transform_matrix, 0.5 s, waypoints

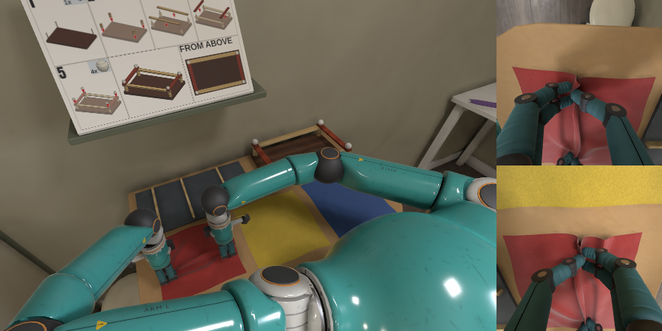R 353 273 16, 1 0 -100, -100 -3 -1, 0, tips 0 0 143, 12 11 145, -12 11 145. L 350 442 16, 1 0 -100, 100 3 1, 0, tips 0 -4 141, 12 -18 144, -12 -15 145. Base. Camera -29 322 719, 68 -24 -69, -36 -93 -3
right matrix: 0.029 -0.999 0.013 0.353 -1.000 -0.029 -0.003 0.273 0.004 -0.013 -1.000 0.016; gripper: 0.000; thumb: 0.000 0.000 0.143; index: 0.012 0.011 0.145; middle: -0.012 0.011 0.145
left matrix: -0.028 1.000 0.012 0.350 1.000 0.028 -0.001 0.442 -0.001 0.012 -1.000 0.016; gripper: 0.000; thumb: 0.000 -0.004 0.141; index: 0.012 -0.018 0.144; middle: -0.012 -0.015 0.145
base: 0.000 0.000 0.000

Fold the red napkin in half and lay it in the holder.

right matrix: 0.028 -1.000 0.010 0.353 -1.000 -0.028 0.000 0.273 0.000 -0.010 -1.000 0.024; thumb: 0.000 0.008 0.139; index: 0.012 0.004 0.143; middle: -0.012 0.003 0.142
left matrix: -0.028 1.000 0.013 0.350 1.000 0.028 -0.001 0.442 -0.001 0.013 -1.000 0.025; thumb: 0.000 -0.009 0.139; index: 0.012 -0.014 0.144; middle: -0.012 -0.009 0.144
